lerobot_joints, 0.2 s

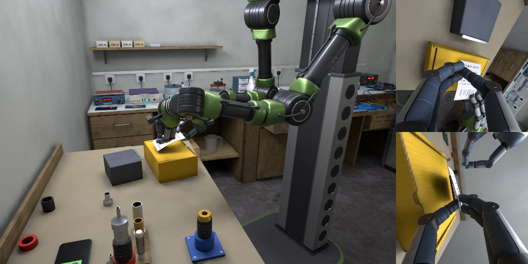R joints -10 -17 119 2 -60 5, 554 -138 138, 98 13 -14, 15 -7 99, 0, tips 0 -11 146, 12 1 146, -12 3 145. L joints -11 30 74 65 -77 110, 658 -57 154, 8 -50 -87, 12 -86 50, 0, tips 0 4 145, 12 -4 146, -12 -4 146. Torso joints 652. Base. Camera 980 751 485, -47 -81 -34, -86 50 0
{"right_j1.pos": -10.4, "right_j2.pos": -17.2, "right_j3.pos": 119.4, "right_j4.pos": 1.7, "right_j5.pos": -59.9, "right_j6.pos": 5.3, "right_grip.pos": 0, "right_thumb_x.pos": 0.0, "right_thumb_y.pos": -10.9, "right_thumb_z.pos": 145.7, "right_index_x.pos": 11.5, "right_index_y.pos": 1.1, "right_index_z.pos": 145.6, "right_middle_x.pos": -11.5, "right_middle_y.pos": 3.1, "right_middle_z.pos": 145.2, "left_j1.pos": -10.9, "left_j2.pos": 29.6, "left_j3.pos": 74.3, "left_j4.pos": 65.4, "left_j5.pos": -77.2, "left_j6.pos": 109.9, "left_grip.pos": 0, "left_thumb_x.pos": 0.0, "left_thumb_y.pos": 4.2, "left_thumb_z.pos": 144.9, "left_index_x.pos": 11.5, "left_index_y.pos": -4.4, "left_index_z.pos": 146.2, "left_middle_x.pos": -11.5, "left_middle_y.pos": -4.4, "left_middle_z.pos": 146.3, "t1.pos": 652.0, "forward.pos": 0.0, "left.pos": 0.0, "turn_left.pos": 0.0}

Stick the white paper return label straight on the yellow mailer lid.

{"right_j1.pos": -6.0, "right_j2.pos": -17.1, "right_j3.pos": 118.0, "right_j4.pos": 11.1, "right_j5.pos": -60.6, "right_j6.pos": -0.4, "right_grip.pos": 0, "right_thumb_x.pos": 0.0, "right_thumb_y.pos": -3.3, "right_thumb_z.pos": 142.6, "right_index_x.pos": 11.5, "right_index_y.pos": -7.2, "right_index_z.pos": 141.6, "right_middle_x.pos": -11.5, "right_middle_y.pos": -3.6, "right_middle_z.pos": 142.1, "left_j1.pos": -11.0, "left_j2.pos": 29.6, "left_j3.pos": 74.4, "left_j4.pos": 65.4, "left_j5.pos": -77.1, "left_j6.pos": 109.9, "left_grip.pos": 0, "left_thumb_x.pos": 0.0, "left_thumb_y.pos": 1.8, "left_thumb_z.pos": 144.1, "left_index_x.pos": 11.5, "left_index_y.pos": -2.9, "left_index_z.pos": 145.6, "left_middle_x.pos": -11.5, "left_middle_y.pos": -2.3, "left_middle_z.pos": 145.6, "t1.pos": 652.0, "forward.pos": 0.0, "left.pos": 0.0, "turn_left.pos": 0.0}
